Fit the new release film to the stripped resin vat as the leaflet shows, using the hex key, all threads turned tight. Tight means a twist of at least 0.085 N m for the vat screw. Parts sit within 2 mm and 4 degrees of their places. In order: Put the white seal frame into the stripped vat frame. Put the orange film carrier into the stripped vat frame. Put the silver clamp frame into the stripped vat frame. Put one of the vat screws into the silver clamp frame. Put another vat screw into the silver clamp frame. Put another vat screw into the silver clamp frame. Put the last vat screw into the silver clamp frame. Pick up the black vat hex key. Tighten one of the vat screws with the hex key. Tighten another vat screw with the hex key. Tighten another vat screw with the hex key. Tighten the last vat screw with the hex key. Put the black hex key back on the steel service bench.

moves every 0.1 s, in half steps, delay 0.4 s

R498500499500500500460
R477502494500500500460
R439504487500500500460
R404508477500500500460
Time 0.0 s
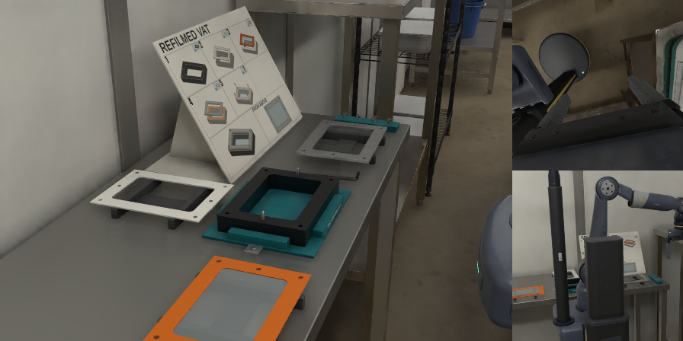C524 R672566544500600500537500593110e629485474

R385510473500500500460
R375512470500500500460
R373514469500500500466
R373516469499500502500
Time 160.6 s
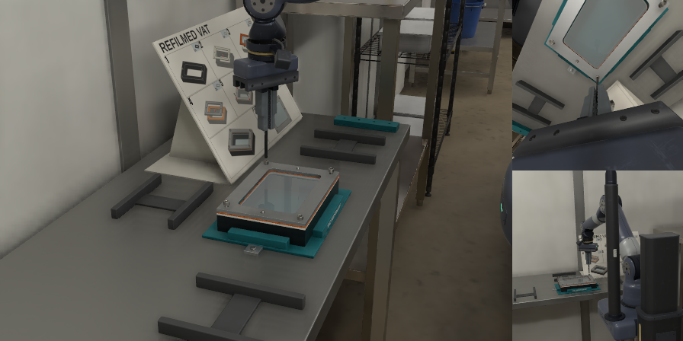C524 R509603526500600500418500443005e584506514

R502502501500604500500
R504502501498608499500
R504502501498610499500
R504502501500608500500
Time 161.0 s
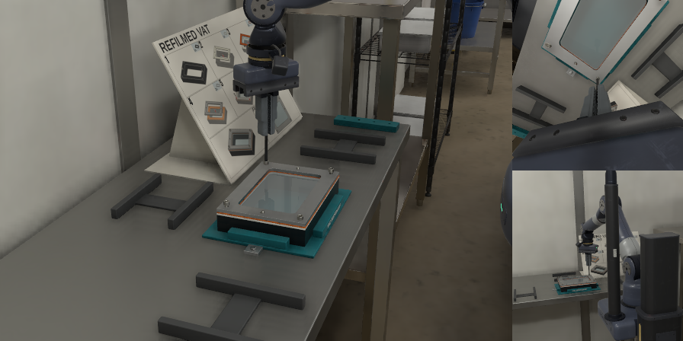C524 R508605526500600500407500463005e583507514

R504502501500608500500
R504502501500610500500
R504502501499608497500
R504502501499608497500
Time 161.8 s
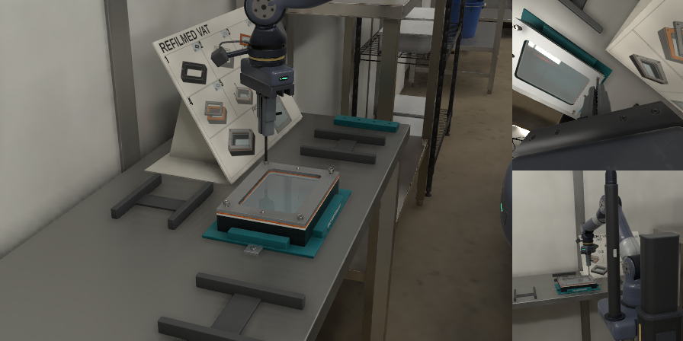C524 R508605526500600500478500598005e583507514

R504502501498608499500
R504502501500610500500
R504502499500610500500
R504502499498610499500
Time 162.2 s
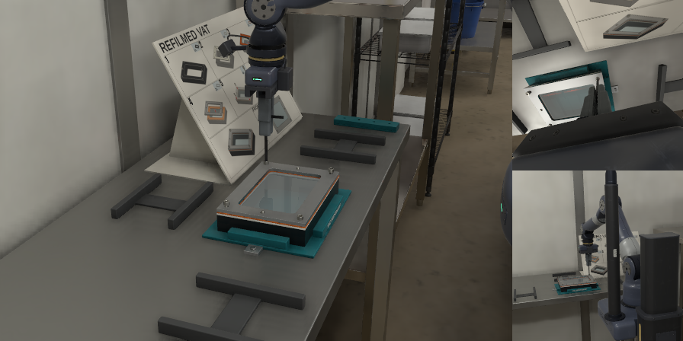C524 R508605526500600500547500588005e583507514

R504502501498608499500
R504502499498608499500
R504502499498610499500
R504502499498610499500
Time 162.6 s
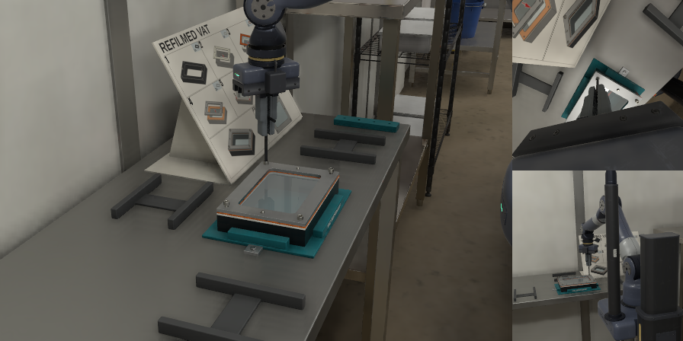C524 R508605526500600500597500525005e583506514

R503502499499608497500
R503502499499608497500
R503502499500608500500
R504502499500600500500
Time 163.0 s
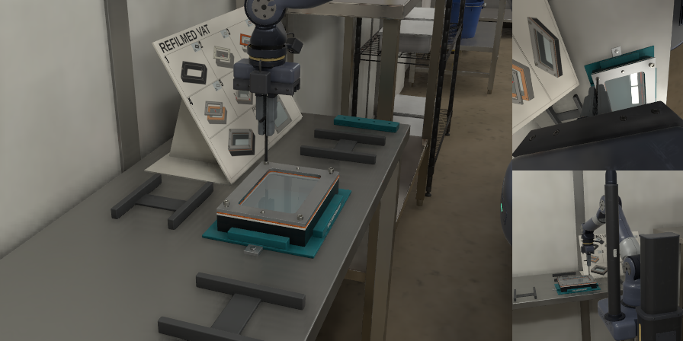C524 R509606526499600500578500438005e583506514

R504502501500564500500
hold
hold
hold
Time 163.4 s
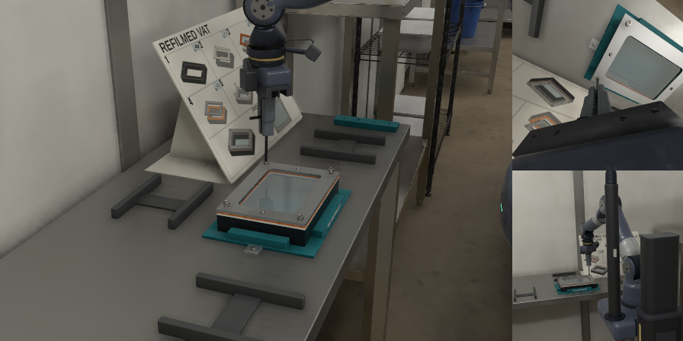C524 R508606526500600500520500402005e583507514

R504490501500488500500
R504480501500472500500
R502482501500440500500
R502492501500408500500
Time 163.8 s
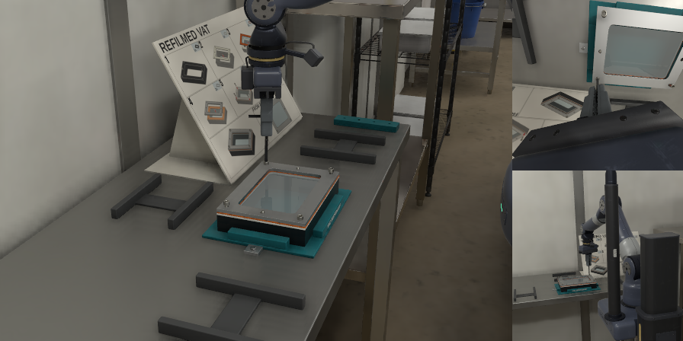C524 R508606526500600500501500400005e583506514

R502498501500394500500
R502498501500392500500
R502498501500392500500
R502498501500390500500
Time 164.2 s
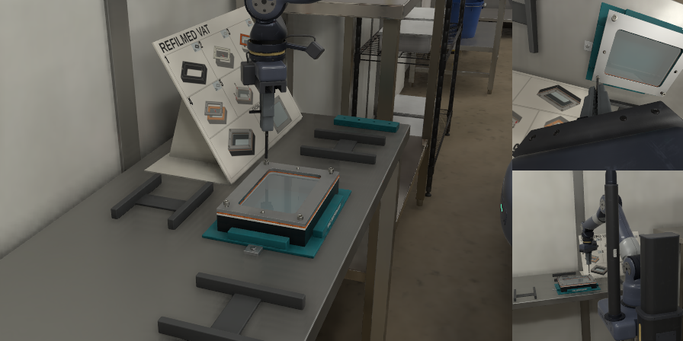C524 R509603526500600500534500406005e584506514

R502498501500390500500
R502500501500390500500
R502498501500392500500
R502498501500390500500
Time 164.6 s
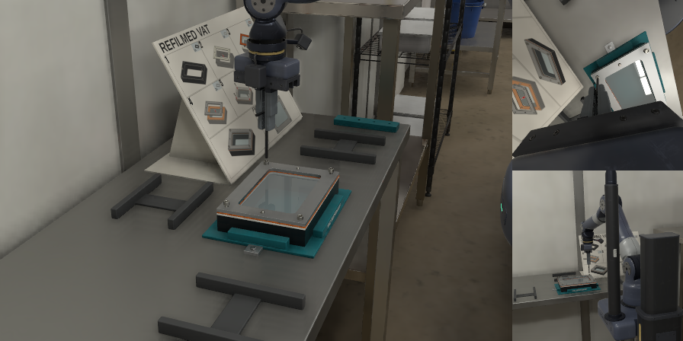C524 R509603526500600500592500461005e584506514

R504498501500390500500
R504498501499392502500
R502498501499392502500
R502498501500390500500
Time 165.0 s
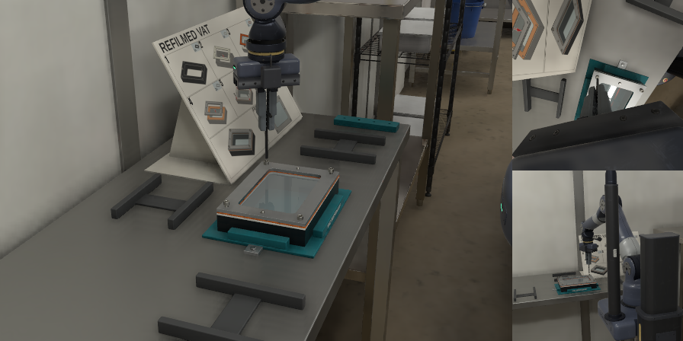C524 R508603526501600500591500541005e584506514

R502498501502390501500
R502498501502390501500
R502498501500392500500
R502500501500392500500
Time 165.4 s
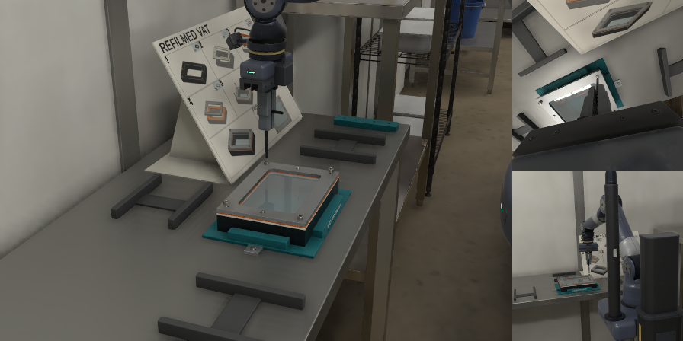C524 R509603526500600499531501595005e584506514

R502498501500390500500
R503498499500392500500
R503498499500392500500
R502498501501392503500
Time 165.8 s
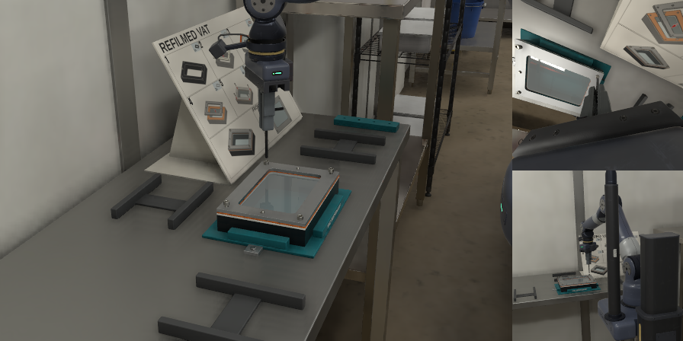C524 R508603526500600500442500581005e584506514

R502498501499390502500
R504498501500394500500
R504498501500418500500
R502498501500444500500
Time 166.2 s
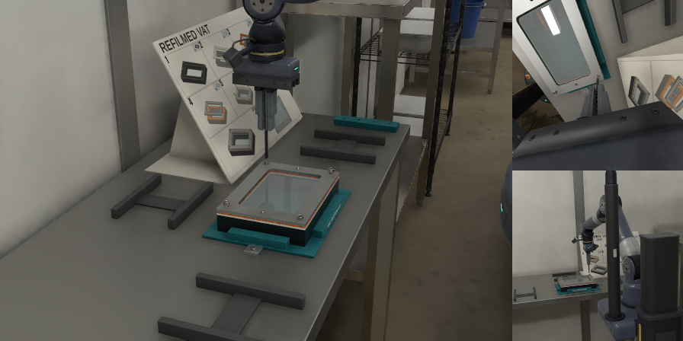C524 R508603526500600500401500513005e584506514

R502498501500464500500
R502498501500476500500
R504498501499488502500
hold
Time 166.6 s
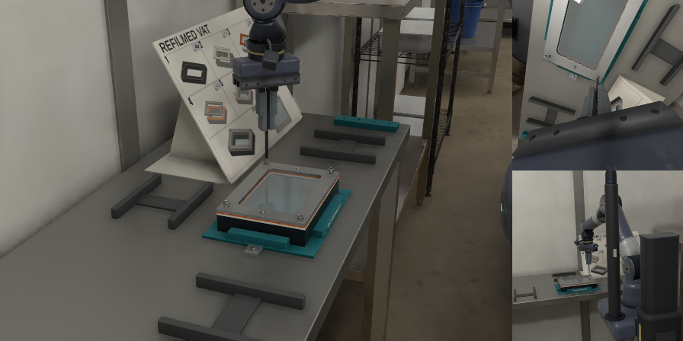C524 R508603526501600500412500452005e584506514

R502498501
hold
R502500501
R502504501
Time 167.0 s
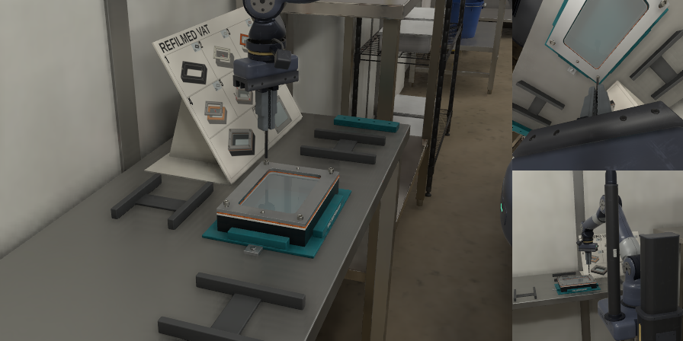C524 R509603526500600499418500443005e584506514

R502508501
R502512501
R502512501500506500500
R502506501500544500500
R502502501500584500500
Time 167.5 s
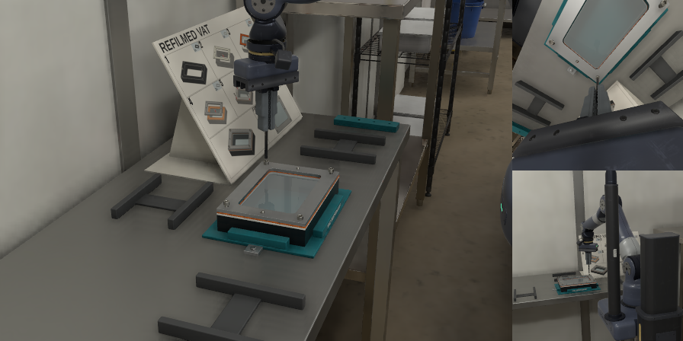C524 R508604526500600499418500443005e583506514

R502502501500602500500
R502502501500606500500
R502502501500606500500
R502502501500608500500
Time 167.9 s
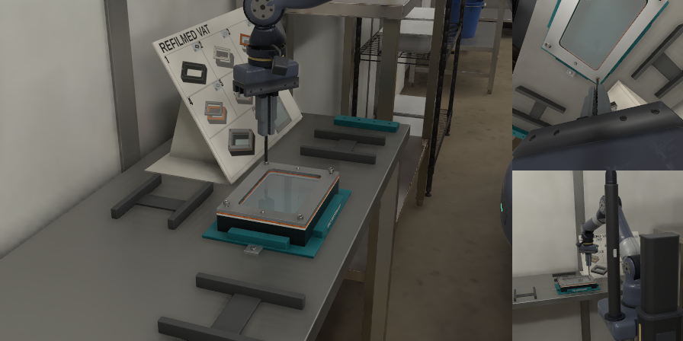C524 R508606526500600500407500462005e583507514

R504502501500606500500
R504502501500606500500
R504502501498606499500
R504502501498606499500
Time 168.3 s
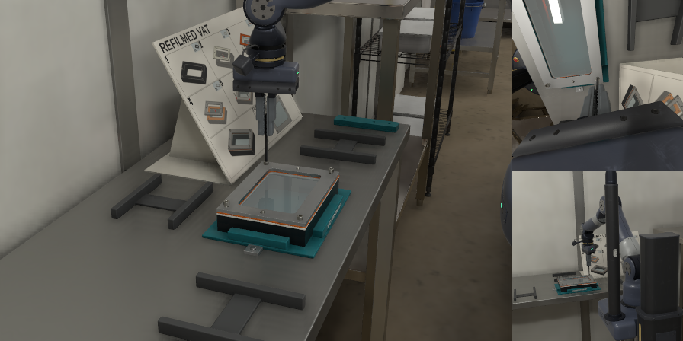C524 R508606526500600500408500540005e583507514

R502502501498606499500
R502502501501606498500
R504502501501606498500
R504502501500606500500
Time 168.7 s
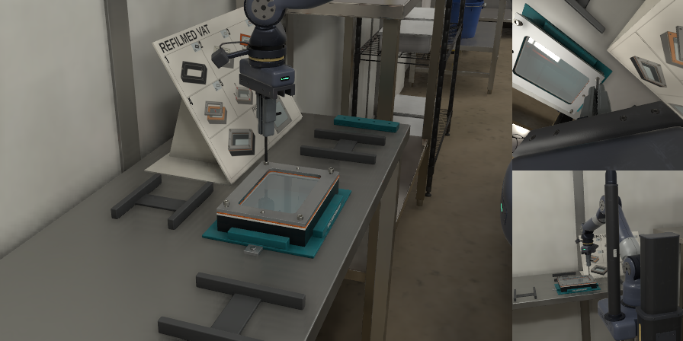C524 R508606526500600500464500593005e583507514

R504502501498606499500
R504502501498606499500
R504502499500606500500
R504502499500606500500
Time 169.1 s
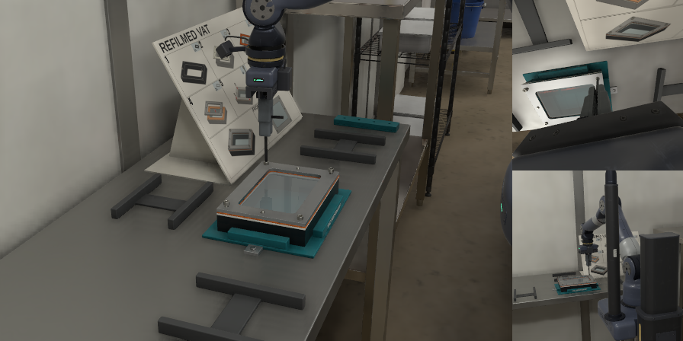C524 R508606526500600500542500591005e583507514

R504502501500606500500
R504502501498606499500
R502502501498606499500
R503502499500600500500
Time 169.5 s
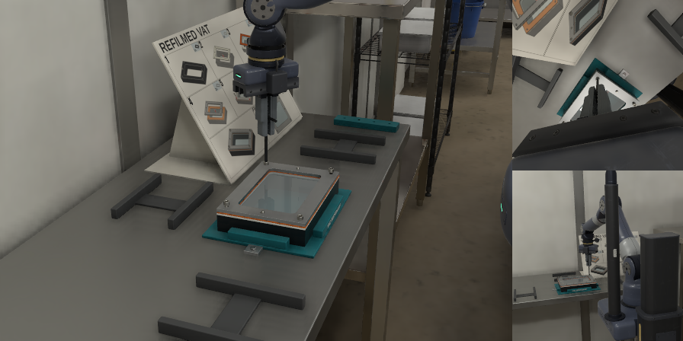C524 R508606526500600500594500534005e583507514

R504502499500564500500
hold
hold
hold
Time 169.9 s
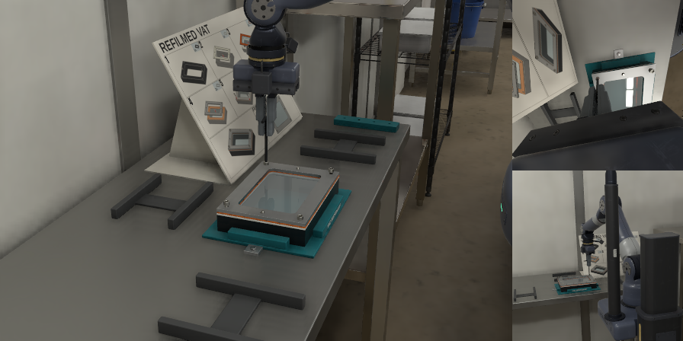C524 R508606526500600500591500458005e583507514

R504502501499478497500
R504498499499452497500
R509488499500448500500
R516476495500448500500
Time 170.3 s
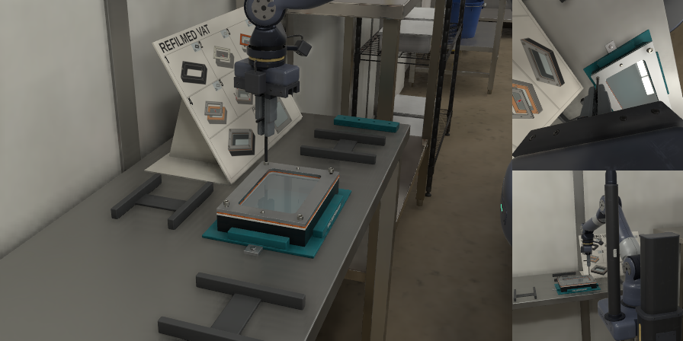C524 R508606526499600500581501442005e583506514

R523472493500430500500
R524480491500408500500
R524486491500398500500
R523490493500396500500
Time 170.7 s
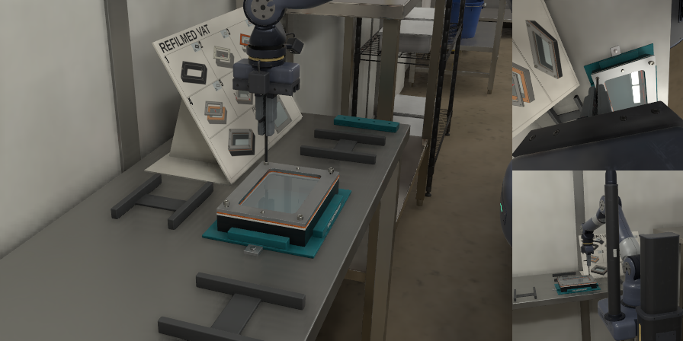C524 R509604526500600500595500470005e585505513

R523492493500394500500
R523492493500394500500
R521492492500394500500
R521494492501396498500
